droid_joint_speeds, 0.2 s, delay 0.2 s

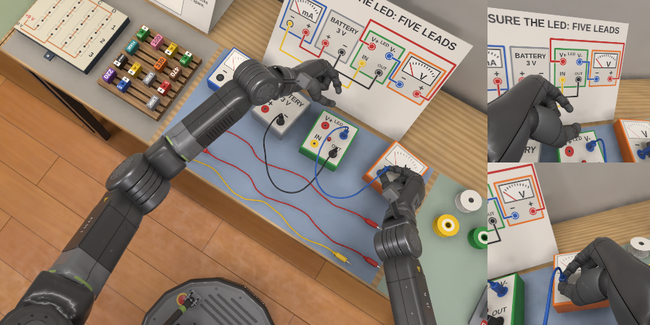R joints 67 19 -85 62 28 -31 111, 687 -28 889, 29 63 -72, 92 -40 2, 0, tips 16 36 124, 16 57 126, 7 45 62, -10 44 55, -22 42 51. L joints 56 21 -30 56 56 -49 36, 716 175 974, 18 -68 -71, -97 -26 0, 10, tips 15 -29 124, 15 -64 125, 7 -43 74, -10 -40 66, -21 -39 60. Torso joints 340. Base. Camera 287 53 1873, 19 18 -96, 66 -75 -1

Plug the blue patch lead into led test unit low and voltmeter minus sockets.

[0.00, 0.00, 0.00, -0.02, 0.01, 0.02, -0.01, 1.00, 0.002, 0.015, -0.009, 0.004, -0.016, -0.012, 0.000, 0.000, 0.000, 0.000, 0.000, 0.000, 0.000, 0.000, 0.000, 0.00, 0.00, 0.00, -0.01, 0.00, 0.00, -0.01, 0.90, 0.000, 0.000, 0.000, 0.000, 0.000, 0.000, 0.000, 0.000, 0.000, 0.000, 0.000, 0.000, 0.000, 0.000, 0.000, 0.000, 0.000, 0.000, 0.00]
